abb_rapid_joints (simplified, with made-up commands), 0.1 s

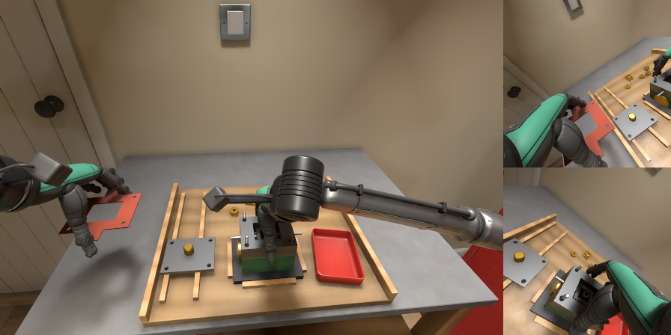R joints 77 42 -75 122 42 -88 74, 476 -69 102, 0 1 -100, 100 1 0, 96, tips 15 -10 124, 24 104 125, 6 104 125, -10 40 66, -21 39 59. L joints 59 78 -45 133 64 -62 52, 466 201 178, 9 -20 -98, -99 12 -11, 96, tips 16 16 121, 21 -100 126, 4 -115 123, -12 -113 119, -28 -100 105. Torso joints 235. Base. Camera 151 -8 484, 82 -8 -57, -9 -100 1
T_ROB_R: MoveAbsJ [76.8,42.5,-75.2,122.4,41.6,-88.4,74.3], v10, fine, tool0;
T_ROB_R: g_MoveTo 96.0;
T_ROB_R: Set_thumb [14.6,-9.9,123.7];
T_ROB_R: Set_index [23.7,103.6,125.0];
T_ROB_R: Set_middle [6.1,103.7,125.3];
T_ROB_R: Set_ring [-10.0,40.1,66.0];
T_ROB_R: Set_little [-21.5,39.2,59.5];
T_ROB_L: MoveAbsJ [59.0,78.3,-45.5,133.0,63.9,-62.2,52.4], v10, fine, tool0;
T_ROB_L: g_MoveTo 96.0;
T_ROB_L: Set_thumb [15.6,15.9,121.3];
T_ROB_L: Set_index [21.3,-100.4,125.9];
T_ROB_L: Set_middle [4.0,-114.6,123.4];
T_ROB_L: Set_ring [-12.3,-113.4,118.6];
T_ROB_L: Set_little [-28.2,-100.0,104.7];
Set_torso [235.5];
Set_base [0.0,0.0,0.0];

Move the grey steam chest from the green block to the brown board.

T_ROB_R: MoveAbsJ [76.9,42.4,-75.2,122.4,41.6,-88.5,74.3], v10, fine, tool0;
T_ROB_R: g_MoveTo 79.9;
T_ROB_R: Set_thumb [14.6,1.9,124.2];
T_ROB_R: Set_index [23.7,93.4,125.6];
T_ROB_R: Set_middle [6.1,93.4,125.3];
T_ROB_R: Set_ring [-10.0,40.2,66.2];
T_ROB_R: Set_little [-20.8,39.5,59.6];
T_ROB_L: g_MoveTo 93.6;
T_ROB_L: Set_thumb [11.4,6.8,123.3];
T_ROB_L: Set_index [21.6,-95.7,127.8];
T_ROB_L: Set_middle [4.6,-103.6,125.4];
T_ROB_L: Set_ring [-11.8,-104.5,121.5];
T_ROB_L: Set_little [-28.2,-100.1,104.8];
Set_base [0.2,-0.1,0.0];
